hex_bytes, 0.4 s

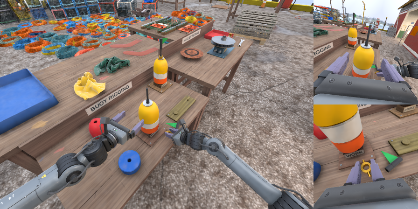R 75 699 445, -56 57 60, 73 0 68, 30. L -112 490 385, 49 17 86, 87 0 -49, 94. Base. Head -16 46. Camera 1446, 0 72 70, 100 0 0

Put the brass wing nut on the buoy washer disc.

B9B8015A980B8027F7FFF8337F281D7E47FF804000800800800800800
